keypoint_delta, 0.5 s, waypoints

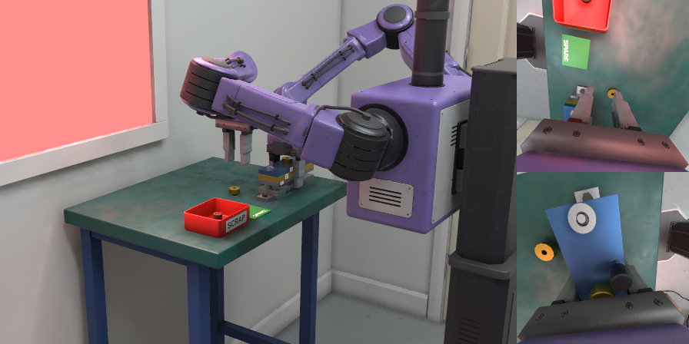R 76 512 1642, 0 100 0, 83 0 -56, 61. L -48 427 1550, 0 100 0, -83 0 56, 36. Base. Camera 538, 0 29 96, 100 -1 0

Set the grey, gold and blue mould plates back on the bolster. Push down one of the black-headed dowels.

R500504500508500494492500506 L501497497500501500500501500 B500500500
